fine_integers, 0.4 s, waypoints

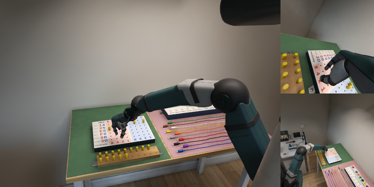R 482 468 87, 1 1 -100, 69 73 1, 10, tips 14 29 125, 15 65 125, 6 43 74. Camera -274 411 692, 89 -5 -45, -4 -100 3
48156,46778,8704,11591,29151,142,990,1444,2903,12476,1530,6461,12525,636,4326,7443

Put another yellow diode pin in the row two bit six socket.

41228,43761,8032,10854,29485,-5,999,1462,2914,12477,1523,6555,12589,670,4399,7403
